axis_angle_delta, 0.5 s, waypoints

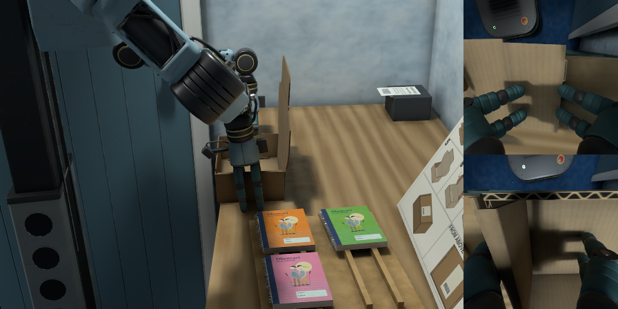R 353 -52 16, 13 0 -99, 15 99 2, 112, tips 19 -66 131, 19 66 131, -19 66 131, -19 -66 131. L 399 271 7, -2 -11 -99, 16 98 -12, 38, tips 19 28 112, 19 -26 111, -19 -26 111, -19 28 113. Base. Camera 189 -1175 610, 10 91 -40, 99 -13 -5

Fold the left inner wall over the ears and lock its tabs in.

right position: 0.0 -0.1 -0.6; rotation: -0.99 -0.13 -0.03 1.9; gripper: 10.0; thumb: 0.0 0.3 0.1; index: 0.0 -0.6 0.2; middle: 0.0 0.0 0.0; ring: 0.0 0.1 0.0
left position: -0.5 -3.4 4.7; rotation: -0.99 0.16 0.02 3.4; gripper: 2.4; thumb: 0.0 -0.5 -0.2; index: 0.0 0.7 -0.3; middle: 0.0 0.7 -0.3; ring: 0.0 -0.8 -0.3
base: 0.0 0.0 0.0
